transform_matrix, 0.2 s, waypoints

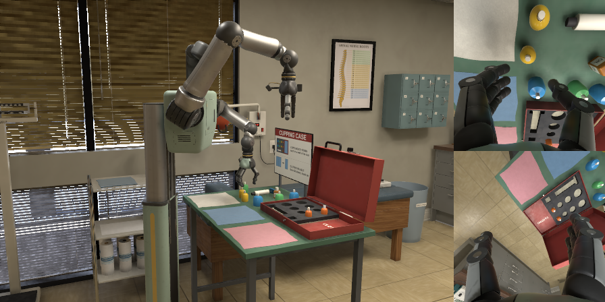R 482 -50 533, 0 0 -100, 0 100 0, 126, tips 0 -75 145, 23 74 147, 0 74 147, -23 74 147. L 258 412 119, 1 1 -100, 85 53 1, 65, tips 0 42 145, 23 -41 146, 0 -41 147, -23 -41 147. Base. Camera 504 -1680 631, -17 97 -15, 99 17 0
right matrix: -1.000 0.000 -0.002 0.482 0.000 1.000 -0.002 -0.050 0.002 -0.002 -1.000 0.533; gripper: 0.126; thumb: 0.000 -0.075 0.145; index: 0.023 0.074 0.147; middle: 0.000 0.074 0.147; ring: -0.023 0.074 0.147
left matrix: -0.531 0.847 0.007 0.258 0.847 0.531 0.009 0.412 0.004 0.011 -1.000 0.119; gripper: 0.065; thumb: 0.000 0.042 0.145; index: 0.023 -0.041 0.146; middle: 0.000 -0.041 0.147; ring: -0.023 -0.041 0.147
base: 0.000 0.000 0.000

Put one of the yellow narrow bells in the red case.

right matrix: -1.000 0.001 -0.003 0.482 0.001 1.000 -0.001 -0.050 0.003 -0.001 -1.000 0.533
left matrix: -0.532 0.847 0.006 0.244 0.847 0.531 0.011 0.424 0.006 0.011 -1.000 0.110; index: 0.023 -0.041 0.147
